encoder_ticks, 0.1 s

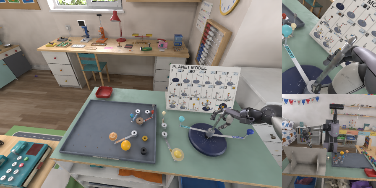R joints 134 103 51 94 -73 -60 -5, 437 -419 948, -1 38 -93, 100 1 0, 39, tips 13 13 105, 20 65 105, 5 65 105, -8 34 55. Torso joints 756. Base. Head -8 41. Camera 133 -15 1437, 75 -10 -65, -14 -99 0
3570,3215,2628,3114,1215,1367,1990,39,13,13,105,20,65,105,5,65,105,-8,34,55,756,0,0,2048,1957,2513

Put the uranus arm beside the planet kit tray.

3547,3209,2544,3097,1249,1463,1933,39,13,14,105,21,65,105,5,66,105,-8,34,54,756,0,0,2048,1957,2513
